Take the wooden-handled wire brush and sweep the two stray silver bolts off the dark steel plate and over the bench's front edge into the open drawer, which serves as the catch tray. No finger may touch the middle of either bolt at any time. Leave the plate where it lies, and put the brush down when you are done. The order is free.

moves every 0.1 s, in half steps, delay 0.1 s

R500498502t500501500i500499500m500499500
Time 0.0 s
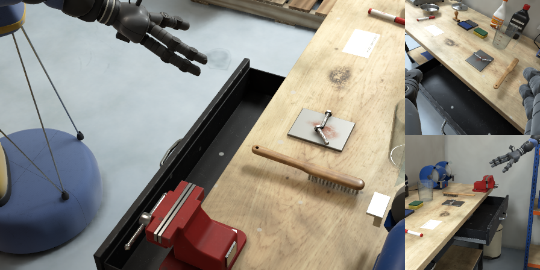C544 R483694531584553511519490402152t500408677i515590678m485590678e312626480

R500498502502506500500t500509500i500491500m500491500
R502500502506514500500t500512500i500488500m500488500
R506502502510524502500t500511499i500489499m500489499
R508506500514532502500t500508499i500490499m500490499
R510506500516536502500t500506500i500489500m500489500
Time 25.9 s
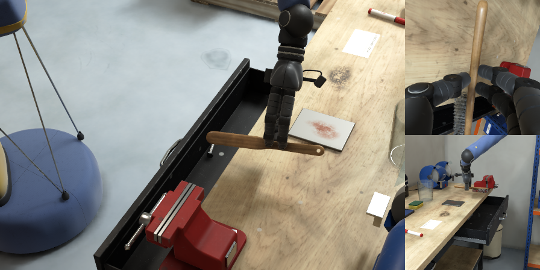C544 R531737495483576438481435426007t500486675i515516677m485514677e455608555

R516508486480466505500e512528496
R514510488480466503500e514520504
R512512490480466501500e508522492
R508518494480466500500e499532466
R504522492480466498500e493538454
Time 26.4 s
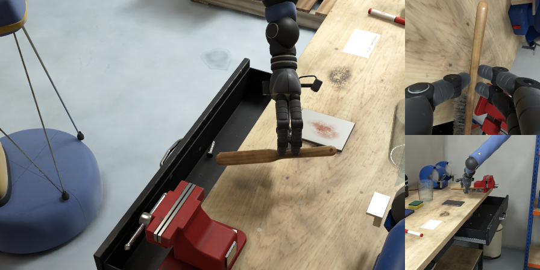C544 R537741491504562422506421438007t500486675i515516677m485514677e455613551

R504524492480466496500e499532470
R504526494480466496500e502528482
R504520496484472498500e501528478
R500514498488478498500e497530472
R498506498492486498500e499524480
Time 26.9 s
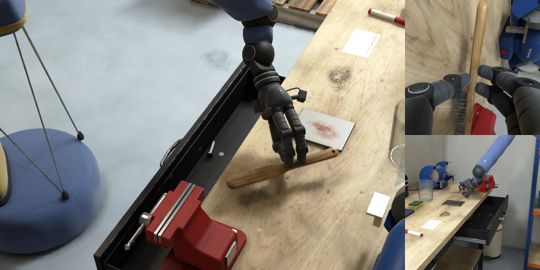C544 R540747489527549417518413455007t500486675i515516677m485514677e453618543

hold
hold
hold
R498498502500500502500
R498500502498500504500
R498502502498500504500
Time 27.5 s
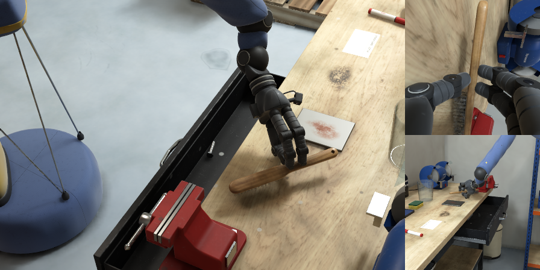C544 R540748489529547417520412457007t500486675i515516677m485514677e453619543

R496502502
R496502500
R496502500
hold
R498500502
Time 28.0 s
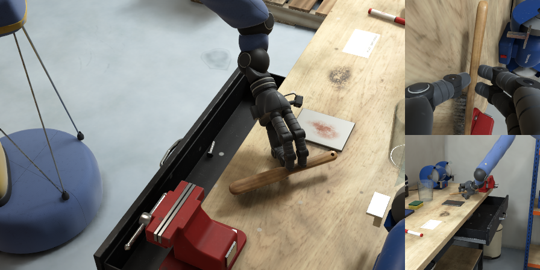C544 R540749489529547417521412457007t500486675i515516677m485514677e454620544

R498496502
hold
hold
hold
hold
hold
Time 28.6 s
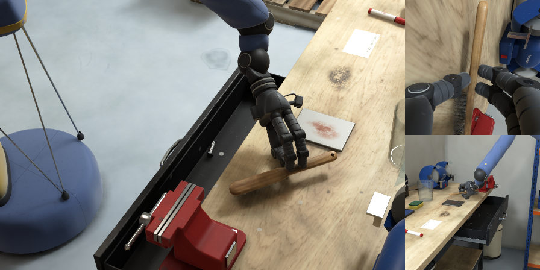C544 R540750489529548417521412457007t500486675i515516677m485514677e454620543

R496496502504500502500t500517493i500481492m500482492
R496498504508500504500t500506498i500493498m500494498
R496496504510500504500t500499500i500501500m500501500
R496496508512500504500t500498500i500502500m500502500
R494496510514500506500t500498500i500503500m500503500
R492494510516500506500
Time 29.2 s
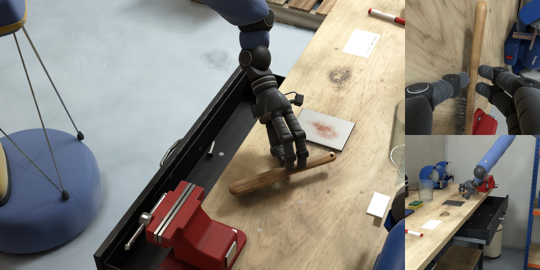C544 R539750490527555421524417450012t500483676i515518678m485517677e450617539

R494492510516500506500
R494492510514500506500t500499499
R494490510514500506500t500500499i500500499
R494490510514500506500
R494488510514500504500
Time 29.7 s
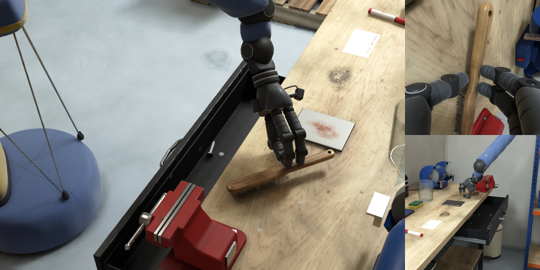C544 R538749493523567429529426440015t500482675i515520677m485518678e444614533

R496486510514500504500t500498501i500499501
R496482510514500504500t500497501i500500501m500501500
R496480510512500504500t500497501m500502500
R496486506508500504500
hold
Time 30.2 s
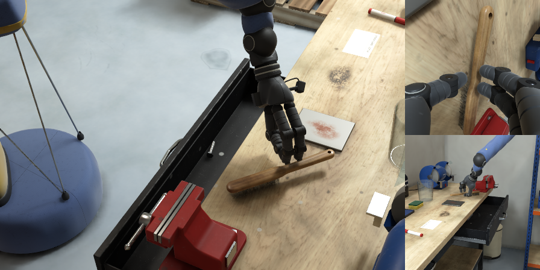C544 R537747495521575437531434432017t500480676i515520678m485519678e440612529

Rt500499500
hold
hold
hold
R496488504t500491500i500509500m500509500e504512496
R494480510t500482500i500518500m500517500
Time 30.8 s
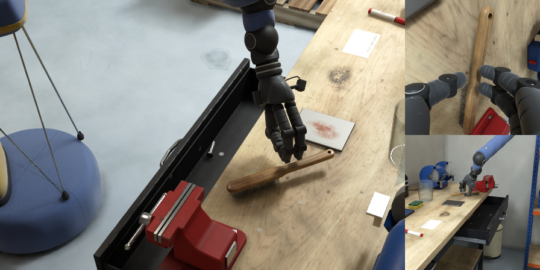C544 R537747495520576438532435431019t500479676i515520678m485520678e439611528

R490466518500502500500t500476500i500524500m500524500
R483452524502504500500t500478500i500523500m500523500
R471438531506506502500m500515500
R457430533512510504500
R447424535514514504500
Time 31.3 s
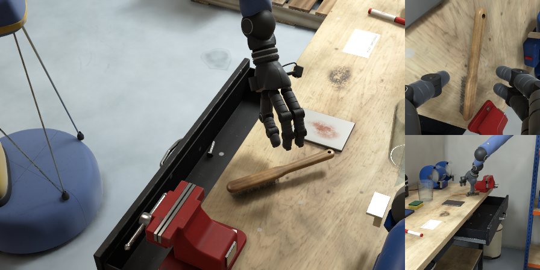C544 R533736501518578440531437428077t500449676i515549678m485549678e433604526

R441424537516516506500i500501500e462456495
R441426537518516506500e464448507
R445430533516516506500e466452507
R457446525512512506500e478462513
R472464517508508506500e493466524
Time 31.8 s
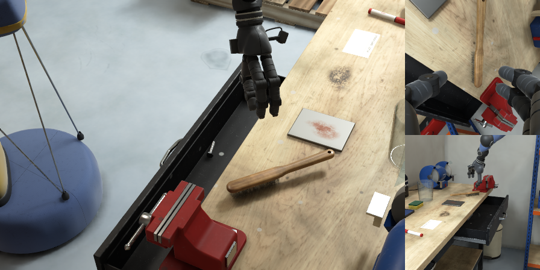C544 R520720509509585449524448418079t500448676i515550678m485550678e422592525

R486482510e503480522
Re508496510
hold
hold
hold
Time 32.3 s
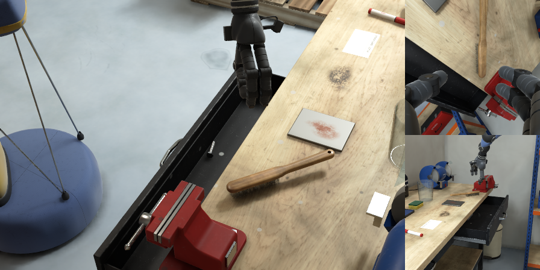C544 R517716511505587452522452415080t500448676i515550678m485550678e421587529

R496496502
hold
hold
hold
hold
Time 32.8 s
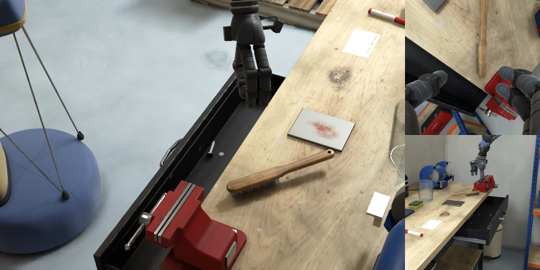C544 R516716511505587452522452415080t500448676i515550678m485550678e421587529

hold
hold
hold
hold
hold
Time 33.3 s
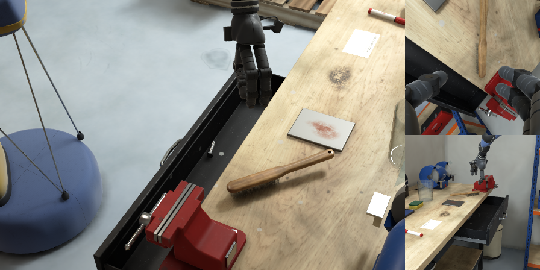C544 R516716511505587452522452415080t500448676i515550678m485550678e421587529

done
